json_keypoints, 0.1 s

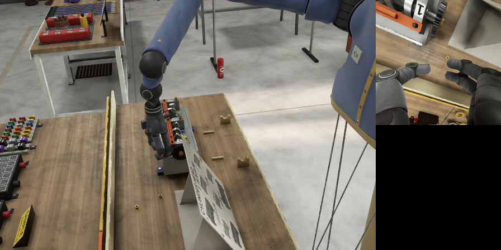R 814 -195 178, 0 -1 -100, -30 95 -1, 32, tips 0 -28 159, 15 27 160, -15 26 160. Base. Camera 873 1090 1081, -12 -84 -52, -98 17 -5
{"arm": {"points": [814.5, -194.3, 298.4, 822.3, -220.1, 178.6, 806.4, -170.4, 178.2], "thumb": [0.0, -28.1, 158.6], "index": [15.2, 26.7, 160.2], "middle": [-15.2, 26.5, 160.0]}, "base": [0.0, 0.0, 0.000]}

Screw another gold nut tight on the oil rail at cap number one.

{"arm": {"points": [818.8, -175.5, 277.8, 836.1, -196.9, 158.1, 803.5, -156.9, 157.4], "thumb": [0.0, -27.7, 158.3], "index": [15.2, 26.8, 160.2], "middle": [-15.2, 26.5, 159.9]}}
